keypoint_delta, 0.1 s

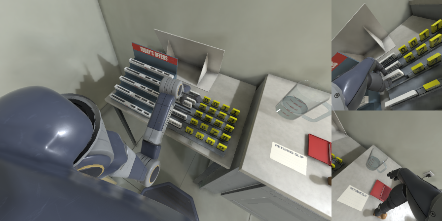R 543 351 158, 0 100 0, 53 0 85, 96, tips 15 -12 123, 21 106 124, 4 106 125, -13 107 122, -28 104 102. L 89 575 451, 2 100 3, -47 3 -88, 0, tips 15 -37 125, 16 -57 125, 6 -44 69, -10 -40 60, -21 -40 55. Base. Head 32 56. Camera 1470, 0 83 56, 100 0 0

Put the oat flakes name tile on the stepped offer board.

R500500500500500500500500500 L469473493497501502496501502t501488496i502511496m500500497r500500497l500500499 B500500500 E499500
